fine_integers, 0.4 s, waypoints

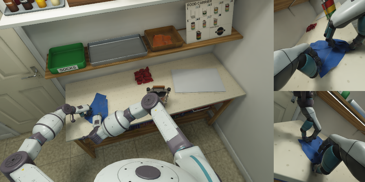R 664 202 833, 33 -5 -94, 93 -13 33, 52, tips 21 21 153, 30 94 154, 6 94 154. L 767 291 818, 1 -2 -100, -50 86 -2, 0, tips 23 -55 148, 30 -70 152, 6 -73 152. Base. Camera 49 21 2036, 56 -14 -81, -27 -96 -2
66370,20209,83298,21656,18822,3158,5237,2113,2147,15334,3011,9426,15439,580,9420,15436,76651,29098,81764,-8160,30307,-287,0,2253,-5546,14767,3006,-6958,15153,581,-7277,15198,0,0,0

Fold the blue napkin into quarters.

66338,20223,82909,21614,18807,3167,5809,2157,1575,15322,3008,9430,15436,583,9445,15431,76681,29133,81615,-8166,30320,-279,915,2115,-4405,15241,3001,-7373,15393,579,-7395,15389,9,-17,1
